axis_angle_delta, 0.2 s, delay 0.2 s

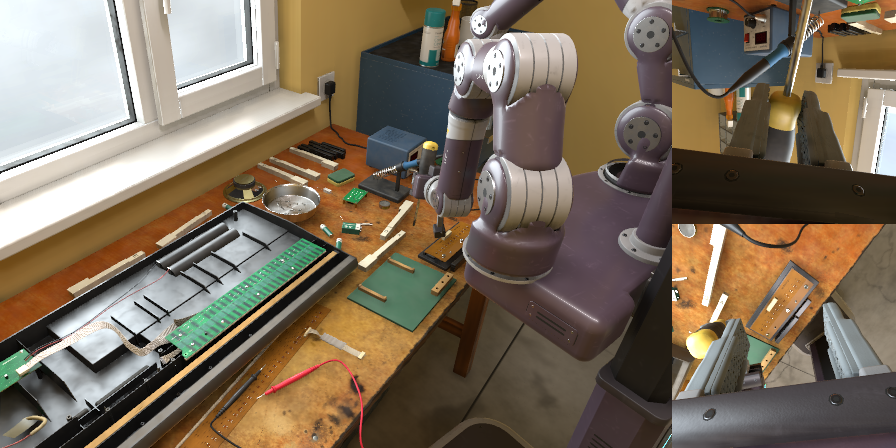R 438 -183 1041, 0 0 -100, -54 -84 1, 65. L 454 -64 921, 79 -51 -35, 58 80 13, 26. Base. Camera -272 793 1553, 63 -52 -57, -62 -79 4

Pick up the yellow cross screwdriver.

right position: 0.9 5.7 0.0; rotation: 0.98 -0.17 -0.03 0.4
left position: 0.2 -0.4 0.9; rotation: -0.86 -0.50 0.07 15.7; gripper: 0.0
base: 0.0 0.0 0.0
